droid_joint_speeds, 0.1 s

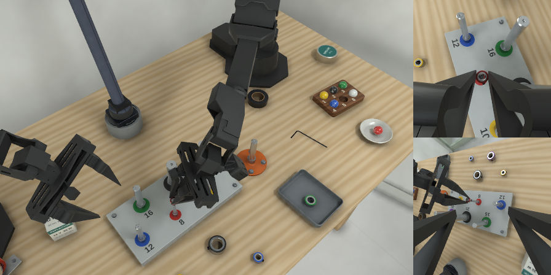R joints 47 -21 120 7 44 -144, 299 -192 217, 34 49 -80, 20 -87 -44, 66. L joints 55 39 62 29 65 113, 327 -59 96, -20 -48 -86, -93 38 0, 15. Camera 668 -260 807, -47 40 -79, 65 76 0

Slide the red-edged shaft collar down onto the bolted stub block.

[0.00, 0.00, 0.00, 0.00, 0.00, 0.00, 0.00, 0.00, 0.03, 0.04, 0.02, -0.04, -0.05, 0.83]
